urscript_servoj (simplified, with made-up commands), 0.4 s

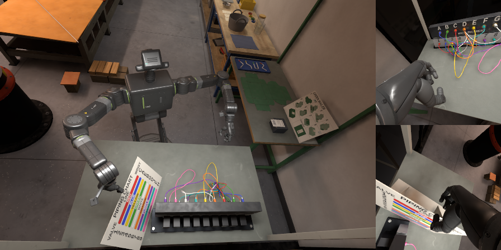R joints 114 39 -105 65 102 -105 148, 555 -316 1148, 27 40 -88, -50 -72 -48, 21, tips 17 21 106, 17 72 108, 7 43 74, -10 40 66, -22 39 60. L joints 99 95 -96 116 86 -51 39, 410 396 1055, 6 -36 -93, -99 -17 0, 15, tips 17 -26 107, 18 -68 108, 7 -43 74, -10 -40 66, -22 -39 60. Torso joints 341. Base. Camera 826 -199 2057, -48 33 -81, 37 92 15
right: servoj([1.9911, 0.6858, -1.8330, 1.1261, 1.7800, -1.8285, 2.5755])
right: rq_move(198)
right: set_thumb([0.017, 0.021, 0.106])
right: set_index([0.017, 0.072, 0.108])
right: set_middle([0.007, 0.043, 0.074])
right: set_ring([-0.010, 0.040, 0.066])
right: set_little([-0.022, 0.039, 0.060])
left: servoj([1.7337, 1.6632, -1.6778, 2.0308, 1.5027, -0.8905, 0.6850])
left: rq_move(216)
left: set_thumb([0.017, -0.026, 0.107])
left: set_index([0.018, -0.068, 0.108])
left: set_middle([0.007, -0.043, 0.074])
left: set_ring([-0.010, -0.040, 0.066])
left: set_little([-0.022, -0.039, 0.060])
set_torso([0.341])
set_base([0.000, 0.000, 0.0000])

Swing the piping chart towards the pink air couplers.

right: servoj([1.9824, 0.6895, -1.8320, 1.1398, 1.7775, -1.8191, 2.5854])
right: set_thumb([0.016, 0.021, 0.106])
right: set_index([0.017, 0.073, 0.108])
right: set_middle([0.007, 0.044, 0.073])
right: set_ring([-0.010, 0.041, 0.066])
right: set_little([-0.021, 0.039, 0.060])
left: set_little([-0.021, -0.039, 0.060])
set_base([0.000, 0.000, 0.0007])
